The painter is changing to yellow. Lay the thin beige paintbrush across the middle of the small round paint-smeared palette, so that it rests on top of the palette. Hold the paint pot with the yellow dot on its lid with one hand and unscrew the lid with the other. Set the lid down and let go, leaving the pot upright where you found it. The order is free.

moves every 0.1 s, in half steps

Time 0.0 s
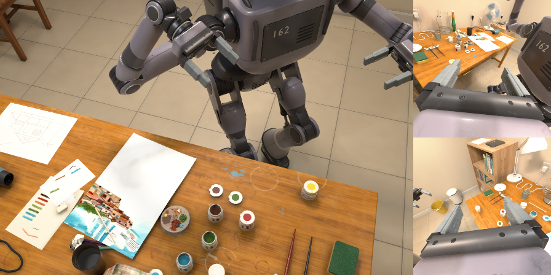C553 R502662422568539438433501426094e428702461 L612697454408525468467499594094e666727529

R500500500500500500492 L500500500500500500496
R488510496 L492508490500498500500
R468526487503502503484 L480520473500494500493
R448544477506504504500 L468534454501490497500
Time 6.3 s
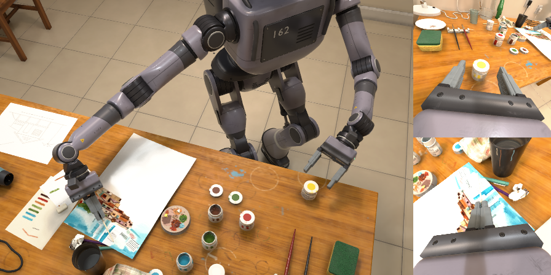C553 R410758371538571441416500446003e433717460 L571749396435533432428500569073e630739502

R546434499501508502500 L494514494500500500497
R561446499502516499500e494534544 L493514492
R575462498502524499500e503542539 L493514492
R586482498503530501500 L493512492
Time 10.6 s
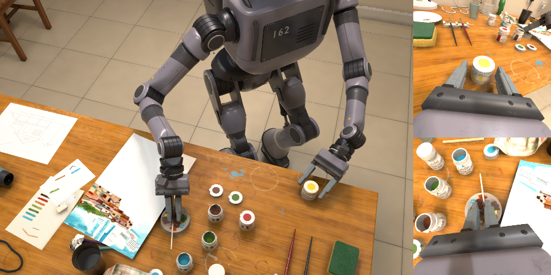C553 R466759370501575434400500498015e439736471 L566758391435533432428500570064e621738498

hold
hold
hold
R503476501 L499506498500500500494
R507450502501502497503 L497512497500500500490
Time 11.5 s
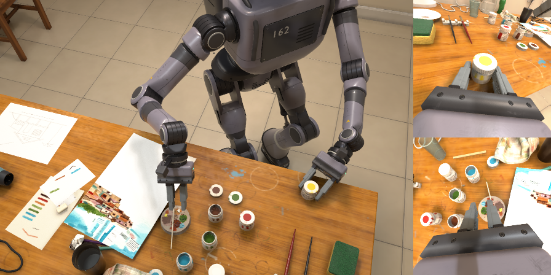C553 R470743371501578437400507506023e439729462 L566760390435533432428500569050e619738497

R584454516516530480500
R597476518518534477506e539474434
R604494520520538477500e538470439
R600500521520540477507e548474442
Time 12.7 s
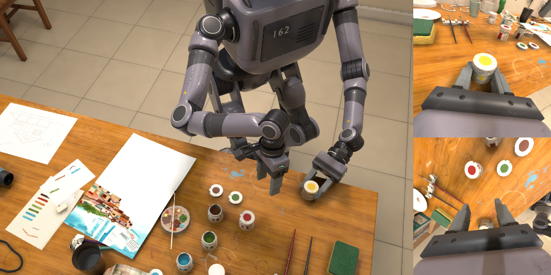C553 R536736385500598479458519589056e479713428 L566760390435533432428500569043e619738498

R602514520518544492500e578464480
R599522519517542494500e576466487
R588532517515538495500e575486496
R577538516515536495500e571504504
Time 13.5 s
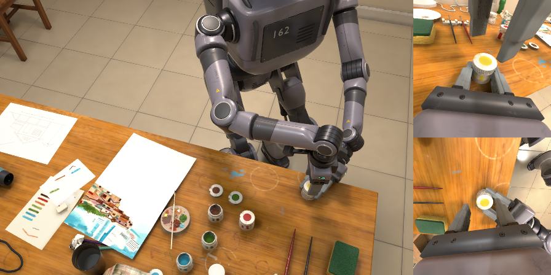C553 R567746392500600500506500600056e506708426 L566760390435533432428500569043e619739498

hold
hold
R506516504500504500497
R510532509500510500500
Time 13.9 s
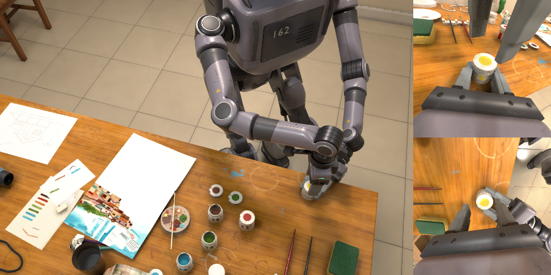C553 R568748392500600500509500600056e506709426 L566760390435533432428500569043e619739498

R509536508
R506528504
R501518502500502500500
R500508500500502500497
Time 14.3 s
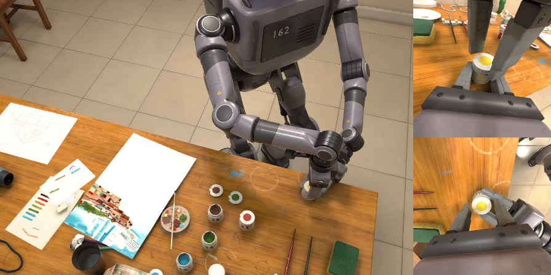C553 R569754393500600501512499599053e506712427 L566760390435533432428500569043e619739498

hold
hold
R500500500500500500482
hold
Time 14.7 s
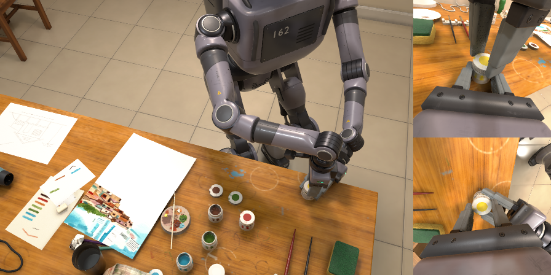C553 R569754393500600500513500599042e506712427 L566760390435533432428500570043e619739498

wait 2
R500500500500498500500
R500500500500486500500
R500500500500470500500
R501500502500448500500
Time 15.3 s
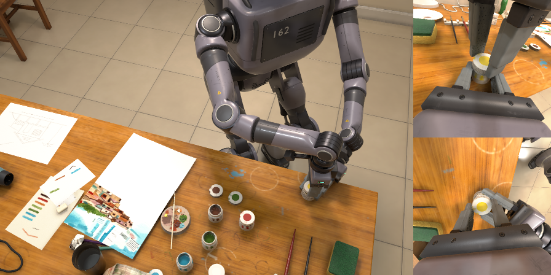C553 R569754393500600500505500600042e506711427 L566760390436533430426500568043e619739498

R501500502500428500500
R501498502501408497500
R501498502501392497500
R500498500501388497500
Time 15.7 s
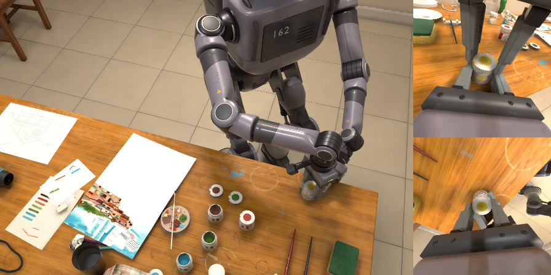C553 R569754393500600500455500589042e505709426 L566760390435534432427500569043e619738497

R500498500501392497500 L498500501
R499498498501392497500
R502498499501392497500
R502498499501392497500
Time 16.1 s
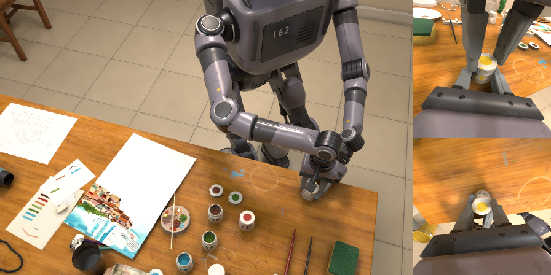C553 R569754394500600500404500529042e504707426 L566760390435534432428500569043e619738497

R502498499501392497500
R502498499501392497500
R502498499501392497500
R502498499501390497500
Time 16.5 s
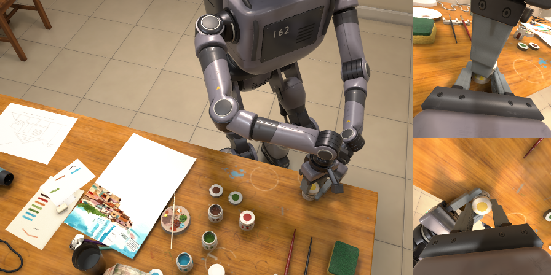C553 R569754393500600500418499443042e504705425 L566760390435534432428499569043e619738497

R502498499502390499500
R504496501502392499500
R504496501504392499500
R503496501504392499500
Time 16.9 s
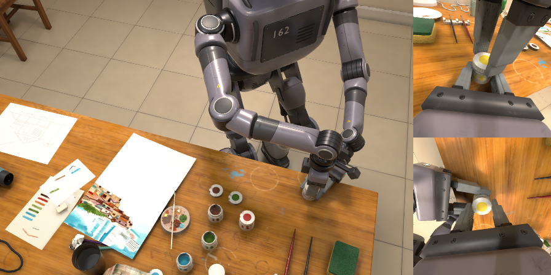C553 R569754393499600499485499401042e504703425 L566760390435534432428499569043e619738497

R503496501504392499500
R503496501502390499500
R503496501502390499500
R503496501504392499500
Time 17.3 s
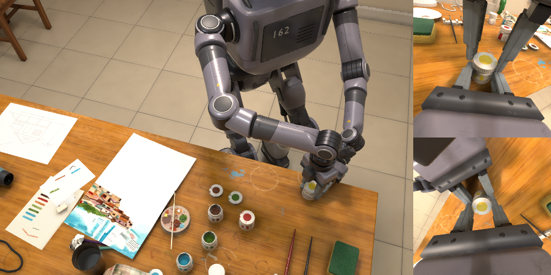C553 R569754393500600499561499421042e503702424 L566760390434533432428499569043e619739497

R503496501502392499500
R503496503502392499500
R503496503503392501500
R503496503503392501500
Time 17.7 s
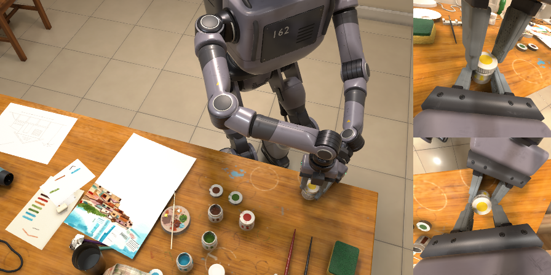C553 R569753393500600500599500488042e503700424 L566760390434533432428499569043e619739498

R503496501502390499500
R502498499500390500500
R500498500500400500500
R501494502500436500500
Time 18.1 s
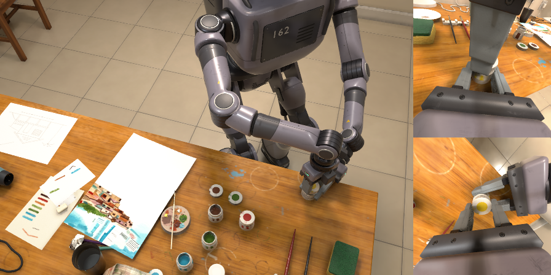C553 R569753393500600500579500562042e503699424 L566760390435533432428500569043e619739497

R500492500
R500494500
hold
hold
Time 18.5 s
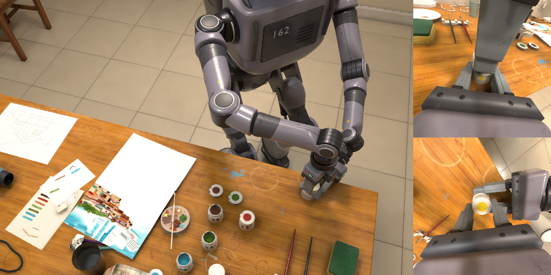C553 R569752393500600500572500570042e503698424 L566760390435533432428500570043e619739497

hold
R497492497500510500500
R492484494500520500500
R482482489500528500500
